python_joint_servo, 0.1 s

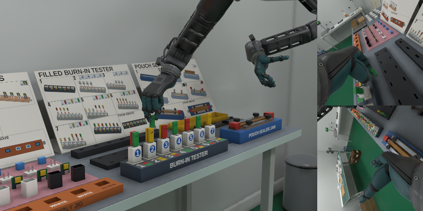R joints -53 16 -16 126 63 -88 18, -13 -20 257, -84 54 2, 38 62 -68, 96, tips 15 -12 123, 21 106 124, 4 106 125, -13 107 122. L joints -6 69 -46 116 8 -77 134, 315 423 134, 6 -6 -100, -32 -95 3, 5, tips 15 -32 124, 16 -60 125, 7 -45 62, -10 -42 56. Torso joints 594. Base. Camera -150 1523 391, 37 -91 -18, -93 -37 0
right.servo_j([-0.919, 0.275, -0.278, 2.197, 1.093, -1.532, 0.318])
right.gripper.move(0.096)
right.move_thumb(0.015, -0.012, 0.123)
right.move_index(0.021, 0.106, 0.124)
right.move_middle(0.004, 0.106, 0.125)
right.move_ring(-0.013, 0.107, 0.122)
left.servo_j([-0.104, 1.206, -0.807, 2.027, 0.148, -1.351, 2.334])
left.gripper.move(0.005)
left.move_thumb(0.015, -0.032, 0.124)
left.move_index(0.016, -0.060, 0.125)
left.move_middle(0.007, -0.045, 0.062)
left.move_ring(-0.010, -0.042, 0.056)
torso.move(0.594)
base.move(0.000, 0.000, 0.000)

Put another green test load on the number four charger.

left.servo_j([-0.203, 1.358, -0.800, 2.189, 0.153, -1.378, 2.440])
left.gripper.move(0.000)
left.move_thumb(0.017, -0.045, 0.119)
left.move_index(0.018, -0.048, 0.120)
left.move_ring(-0.010, -0.043, 0.056)
